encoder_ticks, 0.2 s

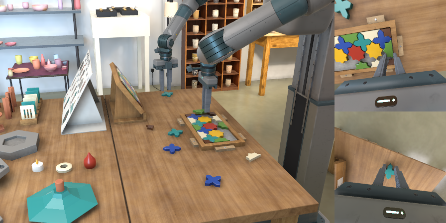R joints 61 66 -105 96 -110 51 -63, 464 -485 34, 0 0 -100, -98 -21 0, 31. L joints 63 -3 -113 98 58 -75 -69, 356 -123 50, 0 0 -100, -1 -100 0, 23. Torso joints 908. Base. Camera 893 1299 683, -22 -89 -40, -97 24 1
2737,2799,858,3140,792,2627,1331,31,2759,2015,757,3166,2711,1197,1262,23,908,0,0,2048

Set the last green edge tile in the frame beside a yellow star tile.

2724,2789,856,3124,786,2612,1332,31,2750,2012,750,3150,2704,1204,1258,0,908,0,0,2048
